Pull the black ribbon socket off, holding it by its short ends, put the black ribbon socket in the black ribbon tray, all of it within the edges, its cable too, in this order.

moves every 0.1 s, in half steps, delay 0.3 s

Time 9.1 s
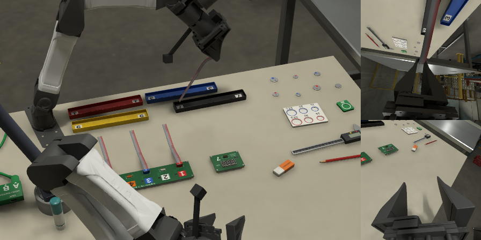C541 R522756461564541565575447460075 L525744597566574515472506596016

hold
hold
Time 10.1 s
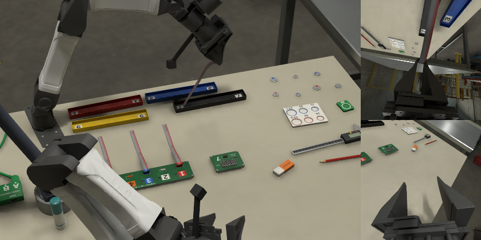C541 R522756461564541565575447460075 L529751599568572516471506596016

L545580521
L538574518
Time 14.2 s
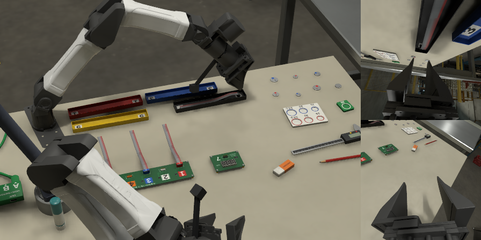C541 R522756461564541565575447460075 L541770603567573516471505596054

L462448485500500497500
L477476490
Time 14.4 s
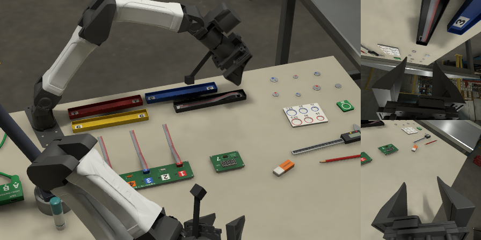C541 R522756461564541565575447460075 L537760602567572516471505596075

hold
hold
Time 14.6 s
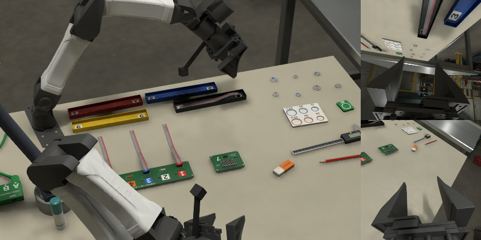C541 R522756461564541565575447460075 L534754601569571516472506596075

hold
hold
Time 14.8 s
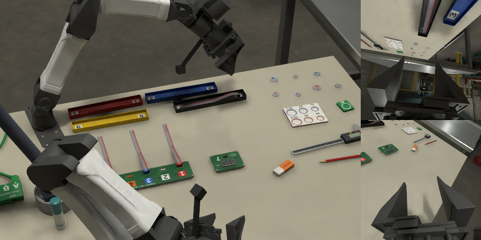C541 R522756461564541565575447460075 L533754601568571516472505596075

hold
hold
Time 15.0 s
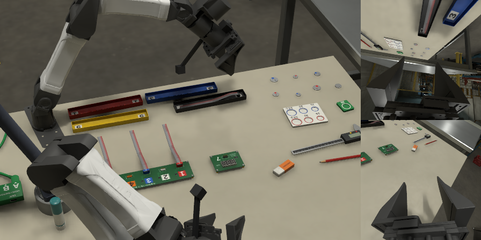C541 R522756461564541565575447460075 L533754601568571516472505596075

hold
hold
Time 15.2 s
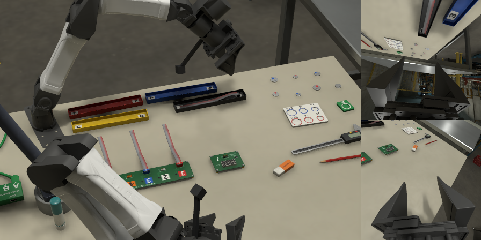C541 R522756461564541565575447460075 L533754601568571516472505596075

hold
hold
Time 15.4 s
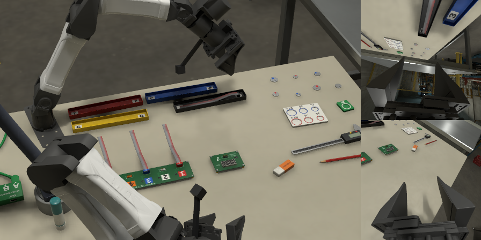C541 R522756461564541565575447460075 L533754601568571516472505596075

hold
hold
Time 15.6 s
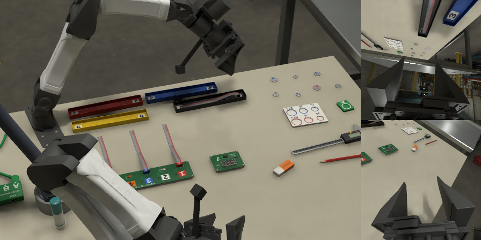C541 R522756461564541565575447460075 L533754601568571516472505596075

done
